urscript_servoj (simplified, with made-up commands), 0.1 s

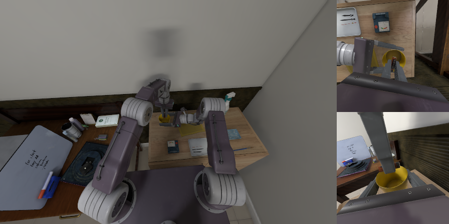R joints 8 68 93 93 69 20, 525 -8 125, 29 90 -33, 95 -31 0, 82. L joints -25 56 53 0 71 7, 521 -25 181, 0 0 -100, 30 95 0, 13. Torso joints 643. Camera 21 -8 802, 65 -5 -76, -9 -100 0
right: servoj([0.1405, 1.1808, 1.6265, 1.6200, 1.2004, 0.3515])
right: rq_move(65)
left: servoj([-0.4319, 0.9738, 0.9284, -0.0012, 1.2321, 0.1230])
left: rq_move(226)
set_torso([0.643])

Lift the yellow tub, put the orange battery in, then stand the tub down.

right: servoj([0.1406, 1.1812, 1.6257, 1.6199, 1.2002, 0.3520])
right: rq_move(74)
left: servoj([-0.4244, 1.0131, 0.9763, -0.0011, 1.1466, 0.1160])
left: rq_move(255)
